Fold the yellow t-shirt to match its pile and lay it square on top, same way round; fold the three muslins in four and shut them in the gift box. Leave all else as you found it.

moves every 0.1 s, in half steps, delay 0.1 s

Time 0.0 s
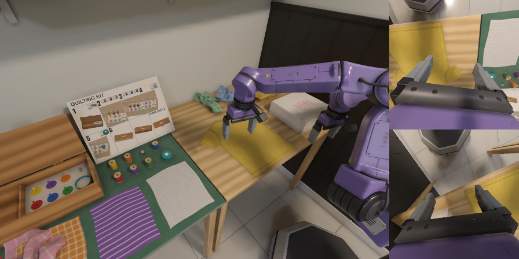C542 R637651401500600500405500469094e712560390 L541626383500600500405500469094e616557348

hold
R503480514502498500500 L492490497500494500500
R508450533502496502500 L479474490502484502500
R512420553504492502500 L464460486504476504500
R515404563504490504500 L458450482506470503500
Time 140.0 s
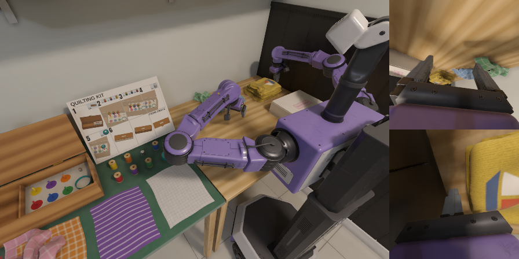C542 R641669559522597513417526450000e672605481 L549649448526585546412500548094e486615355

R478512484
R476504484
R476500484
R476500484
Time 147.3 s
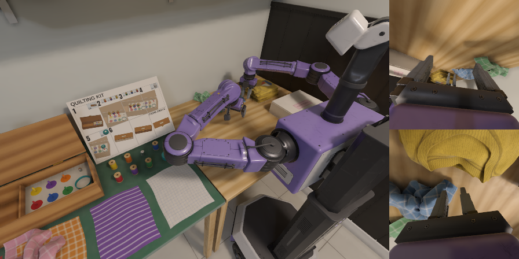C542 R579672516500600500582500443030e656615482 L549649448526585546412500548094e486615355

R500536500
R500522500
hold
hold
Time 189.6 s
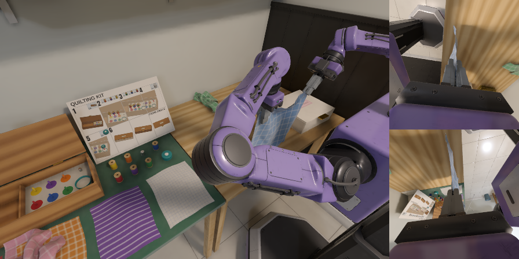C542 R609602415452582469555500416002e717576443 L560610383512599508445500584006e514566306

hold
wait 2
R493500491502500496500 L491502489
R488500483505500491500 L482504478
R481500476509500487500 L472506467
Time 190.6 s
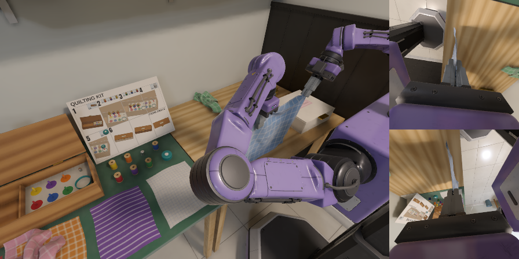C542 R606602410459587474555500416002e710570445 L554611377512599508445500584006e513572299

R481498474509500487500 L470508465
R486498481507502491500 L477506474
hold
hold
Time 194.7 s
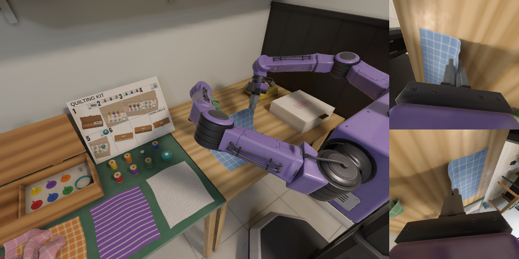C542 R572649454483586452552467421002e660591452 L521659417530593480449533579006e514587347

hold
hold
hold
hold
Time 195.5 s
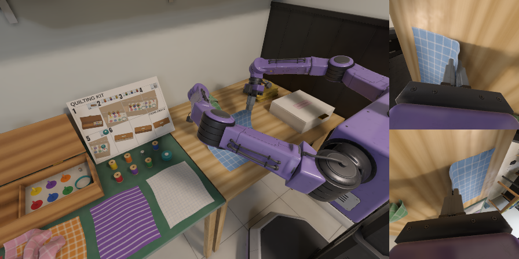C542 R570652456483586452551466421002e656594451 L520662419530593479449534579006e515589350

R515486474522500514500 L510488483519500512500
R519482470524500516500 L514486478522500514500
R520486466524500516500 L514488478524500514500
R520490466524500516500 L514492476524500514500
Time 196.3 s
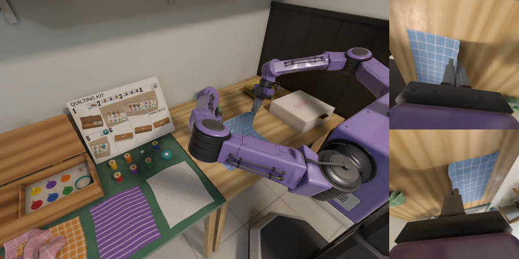C542 R575649448470591472554492416002e674587455 L523660413517598499446510584006e509584333

R526500463522500514500 L517500472520500514500
R526500461522500514500 L517500474522500514500
R526500461522500514500 L517500472522500514500
R526502461522500514500 L519500472522500514500
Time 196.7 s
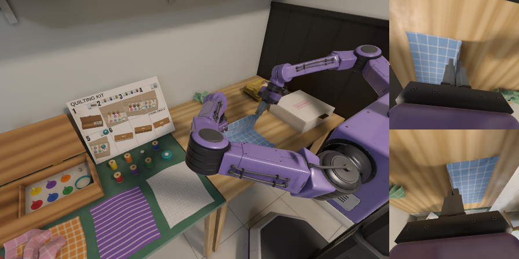C542 R579649442463591483554506416002e682584455 L526660409510599510446497584006e507584323

R526508461522500514500 L521502472519500512500
R526516459519498512500e532498499 L521506470519500512500
R528522459519500512500e526504499 L521512470519500512500e500524448
R528528457519500512500 L521518468519500512500
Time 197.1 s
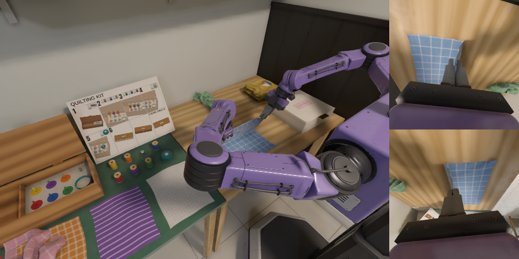C542 R583650436456590493553520418002e687582454 L529660405502598521446483583006e507585315

R529532455519500512500 L521524468517500510500
R529536453517500512500 L521524468517500510500
R531542452515500510500 L521528468517500510500
R529550453513500509500 L523530467517500510500
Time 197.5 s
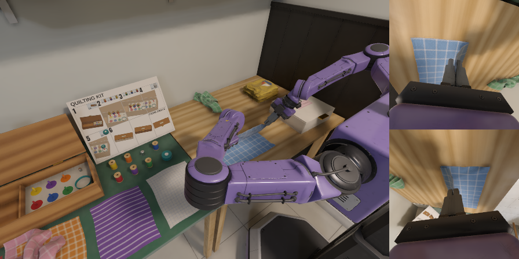C542 R587655429450587503552532421002e691583454 L532663400496595531448472580006e507590306

R529556455513500509500 L523534467515500510500
R528562459513500509500e495550507 L521536468515500510500
R526568461513500507500e495562509 L519540472515500510500
R522570465511500507500 L517544474515500508500
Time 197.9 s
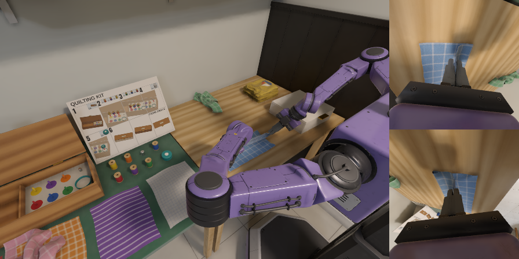C542 R592663422446584509550540423002e691588455 L535668395491592539449462577006e508593300

R517556474 L512534483511500507500
hold
hold
hold
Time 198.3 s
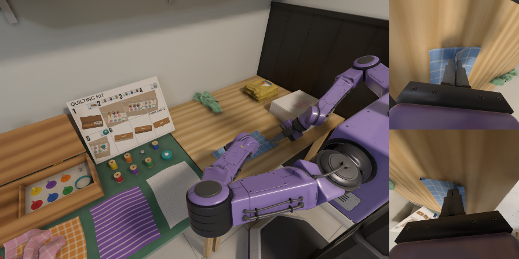C542 R595673417443581512549545425002e690597455 L537674391487588545451455575006e509596297

R502502500
L500500500
R504500496 L504500496498500498500
R509500489496500496500 L509500487496500496500
R512500485 L512500483
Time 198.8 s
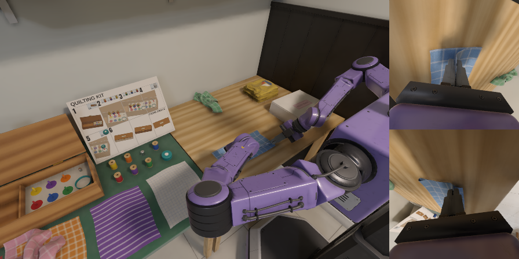C542 R595673417443581512549545425002e689597455 L538674391487589545451455575006e509596297

R511500487496500496500 L510498485496500496500
L505498491
hold
hold
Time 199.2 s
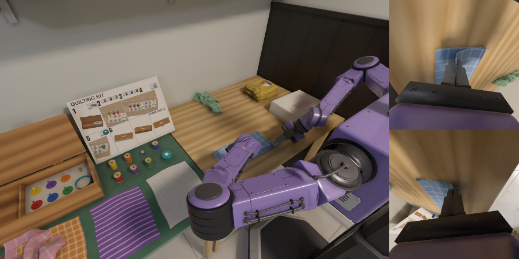C542 R596673415445583510549543424002e690597455 L539674389489590543450458576006e509597296

hold
R500500500500500500514 L500500500500500500516
L500498500
R500498500 L500498500
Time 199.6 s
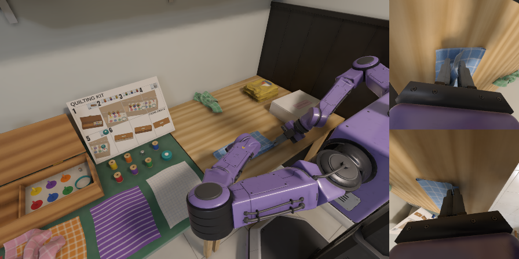C542 R596673415445583510549543424016e690597455 L539674389489590542450458576022e509596296

hold
hold
hold
R504500496498500498500 L505500493498500498500
R509500487493500495500 L512500483494500497500
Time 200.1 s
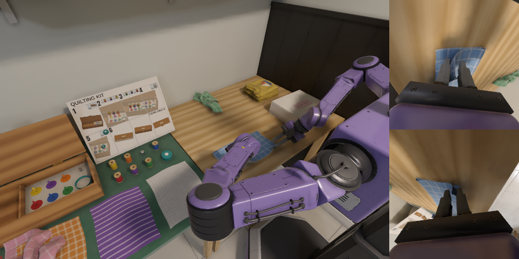C542 R596673415445583510549542424016e690596455 L539674389489590542450458576022e509596295

R514500478489500493500 L519500472489500493500
R517498474485500492500 L522500463483500490500
R519498472483500490500 L526500461480500486500
R519498472481500488500 L528498459476500484500
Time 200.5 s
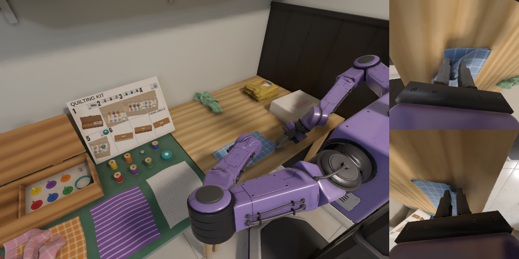C542 R598673412448585506551536422016e690595455 L542674385492593537449464578022e509597294

R519494472480500486500 L528496459474500483500
R517484474478500486500 L526494459474500483500
R514468478478500486500 L522486463476500484500
R510448485478500486500 L519472470478500486500
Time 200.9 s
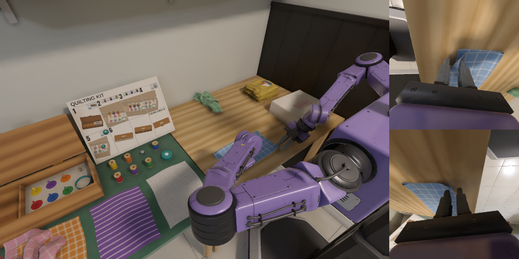C542 R602671407455589495553522418016e690591455 L546673378502597523446482582022e510596293

R503430494478500486500e517450492 L516452478478500486500
R495416507478500486500e521450490 L509430487478502486500
R489422513481500488500e515460490 L506428495481502488500
R491446511e509474493 L502448500
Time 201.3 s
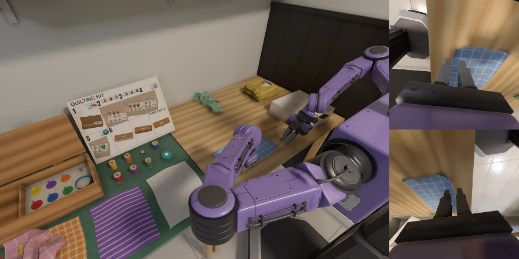C542 R602661407461591486554511416016e692585454 L548666375508599513445493584022e510594293

R494472505
L500492500498500498500
hold
hold
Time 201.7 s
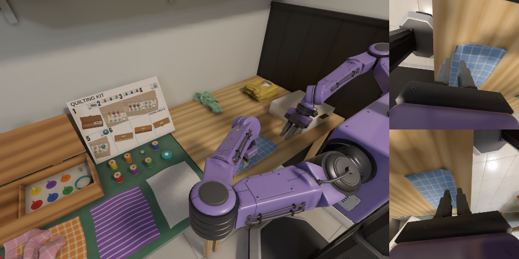C542 R601656408463591482554506416016e694582453 L548661375511599509446498584022e509592294

R498502500501500494512 L498500500498500502506
R494502501505500489500 L498502500
R492504501506500485500 L498504498496500504500
R490506499508500485500 L498506498494500505500
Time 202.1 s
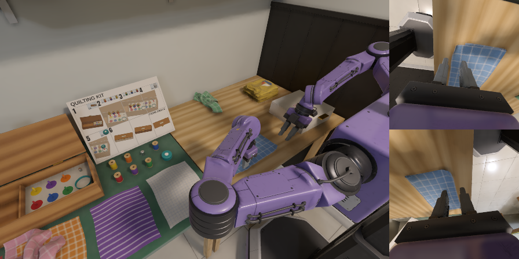C542 R600656408467593484555505416028e690580453 L548661375510599508446498584028e509592295

R490508499508500483500 L498508496495500507500
R492510501508500483500 L498510498
R494512501508500483500 L498512498497498506500
R494514501508500483500 L498512498496500504500
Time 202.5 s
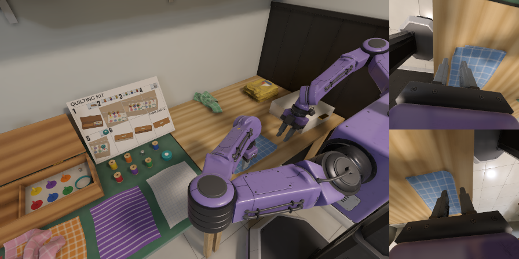C542 R599658408474596487555504416028e684577453 L548662375507600506446499584028e509591297

R494514501508500485500 L498514498494500505500
R496516500508502485500 L498514498494500505500e496502519
R496518502508502485500 L500516498495500507500
R498520500508500483500e455498495 L500516498
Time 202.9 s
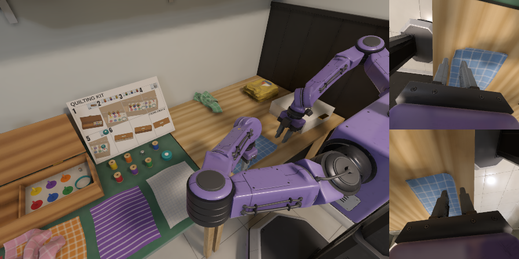C542 R598660408483598492555503416028e676575452 L547665374504600503446500584028e508590299

R498522500508500483500e453500493 L500518498497500506500
R500522500508500483500 L498518498496500504500
R500524502508500485500 L498520498496500504500
R502526502508500485500 L498522498
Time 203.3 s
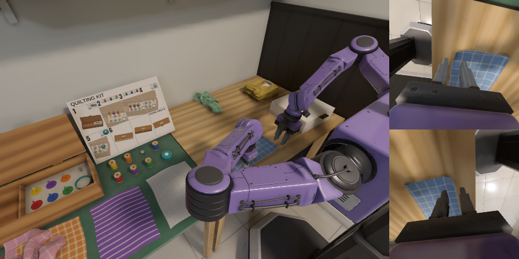C542 R598663409492600496555501416028e669574451 L547667374501600501446500584028e508591302

R502530502507500487500 L500524500498500502500
R502536502505500489500 L500528500
R502548500 L500530500
R502556500502500496500e474532501 L500532500
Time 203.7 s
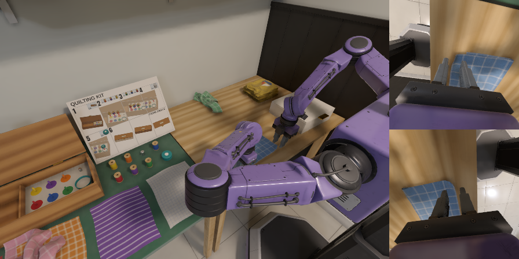C542 R598669409499600500555500416028e661575449 L547672374500600500445500584028e507591305

R502546500 L502524500
hold
R500510500
hold
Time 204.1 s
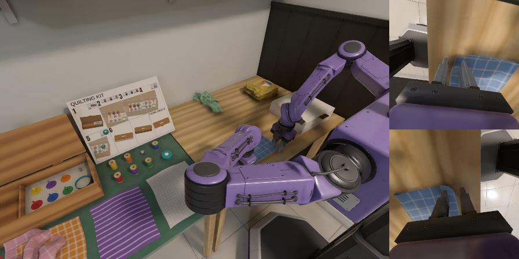C542 R598675409500600500555500416028e659578449 L547675374500600500446500584028e507592306

hold
hold
R500508500 L500508500
R500514500 L500514500
R500518500 L500520500
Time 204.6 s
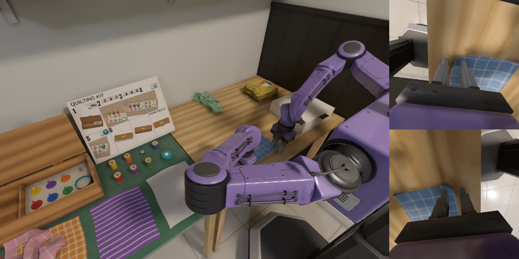C542 R598676409500600500555500416028e659579449 L547675374500600500446500584028e507592306

R500518500 L498518500
hold
L500506500
hold
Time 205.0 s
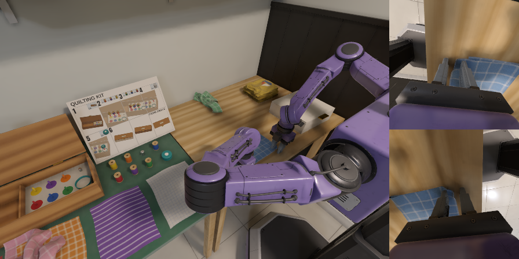C542 R598678409500600500555500416028e658580449 L547678374500600500446500584028e507593307

hold
R498504502498500500494 L498502502500500500494
R498504504 L496502504
R497504506498502500494 L495502507498500500494
R495504509 L495502509
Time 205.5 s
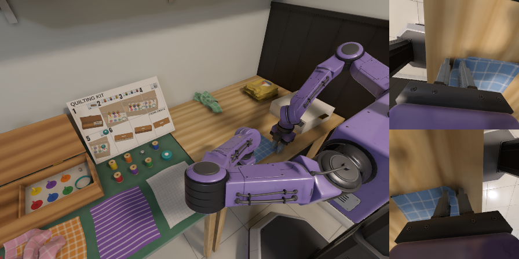C542 R598678409500600500555501416022e658580449 L547678374500600501446499584022e507593307

R497504506500500498494 L495502507498500500494
R497504506 L497502506
R498504504500500500497 L498502504500500498497
R498504504500500500500
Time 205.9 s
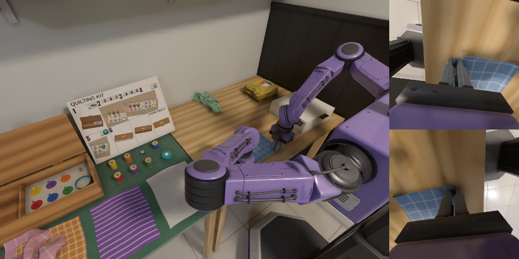C542 R597678410500600500555500416010e658580449 L546678375499600500446500584011e507592308

R500504502500500500497 L500502502500500500497
L500502500500500500500
L500502500500500500497
hold
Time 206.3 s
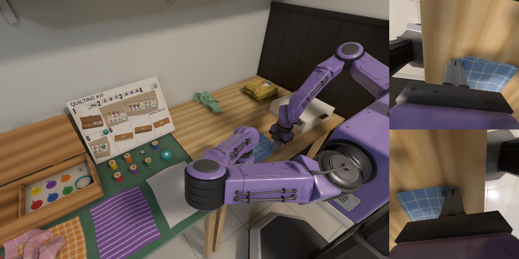C542 R597678410500600500555501416002e658580449 L546678375500600500446500584002e506592308

hold
R498480504500500500504 L495478507500500500504
R495456511e516480500 L490456515
R488434517e522470500 L484434524
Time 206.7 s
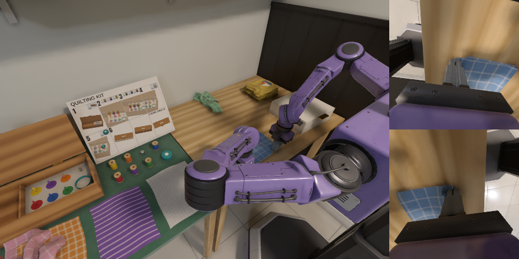C542 R597677410500600500555500416002e658580449 L546677376500600500445500584001e507592308

R484426524e524470499 L483428528
R479428532 L481428532
R476432537 L478430537
R472434541 L474434541e502478516
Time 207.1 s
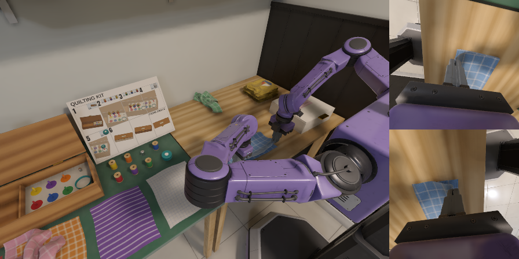C542 R595666414500600500555501416002e661575449 L543666380500600500445500584001e507588308

R473438545 L470438543
R471442547 L469442548
R467446550 L467446550
R466450554e500494498 L466450554
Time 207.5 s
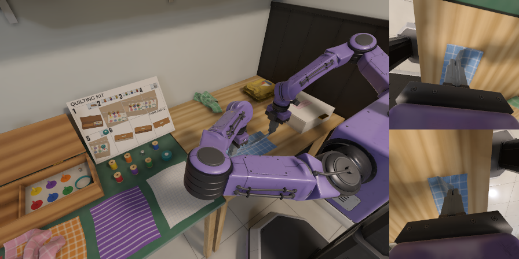C542 R590656421500600500555500416002e664571449 L539656387500600500445500584001e507584310

R462456556e494500499 L464456556
R460464561e490506499 L462464560
R462472558 L462470560
R471482545500500500500 L471480545
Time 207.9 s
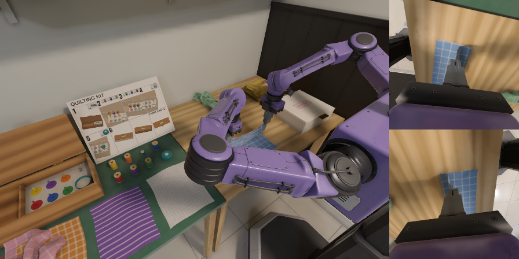C542 R584649430500600500555500416002e663571448 L533649396500600500446500584001e508580316

hold
hold
R500498500
hold
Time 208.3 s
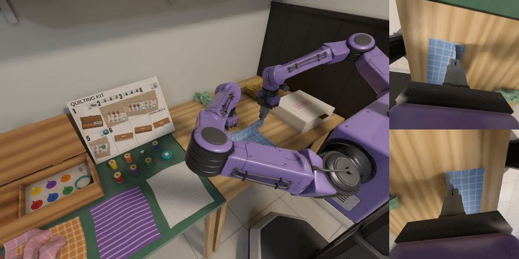C542 R581647434500600500555500416002e662571448 L530647400500600500446500584001e508579320

hold
hold
hold
hold
hold
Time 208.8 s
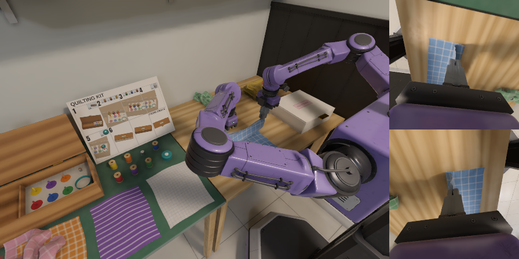C542 R582647434500600500555500416002e662571448 L530647400500600500446500584001e508579320

hold
R486492522 L486492522
R472484543 L472484543
R458484563 L460484563e508494551
R455490571 L455490571e508500557
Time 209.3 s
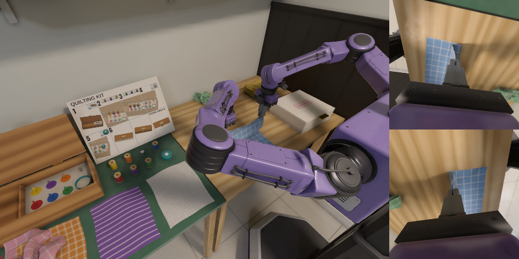C542 R579646438500600500555500416002e661571448 L528646404500600500445500584001e509578322

R453506571 L453506571e508508559
R455518569 L455518569e508514559
R457530567 L457530567
R459538565 L459538565
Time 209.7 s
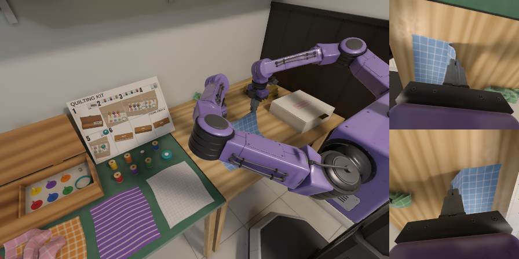C542 R572647449500600500555499416002e655575447 L520647415500600500446500584001e510579331

R460546563e457550493 L460546563
R462552558e457556491 L462552558
R464558556 L464558554
R467562552 L467562550
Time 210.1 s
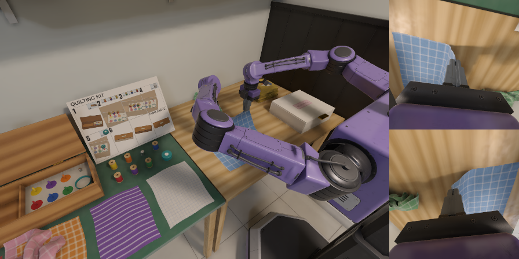C542 R566654459500600500555499416002e648582446 L514654425500600500446501584001e512582341

R469566548 L469566548
R472566541 L472566543
R481550530 L481550530
hold
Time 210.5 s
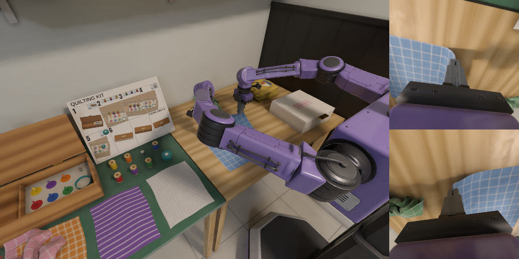C542 R561664466500600500555499416002e640591442 L509664432500600500446500584001e515588350

hold
hold
hold
hold
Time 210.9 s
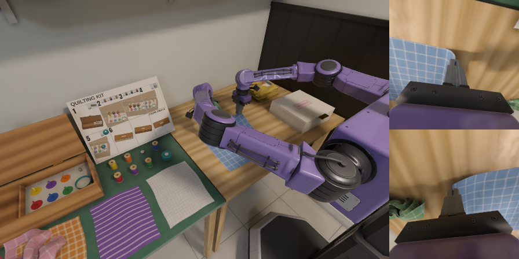C542 R560666467500600500555500416002e638594441 L509666433500600500446500584001e516590352

hold
R508478485 L507476487
R519456470 L513452474e487474469
R528440457 L520436462e481466454
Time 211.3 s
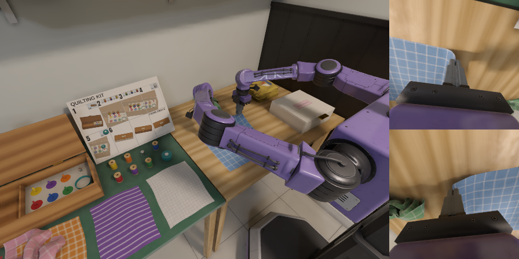C542 R561664466500600500555500416002e640592442 L509664432500600500445500584001e515589350

R531438450e549448525 L523434455e482470448
R531442450502500502500 L527442455502500502500e482468446
R531450452504500502500 L528450457504500502500e484470445
R531456452504500504500 L530458457504500504500e486472447
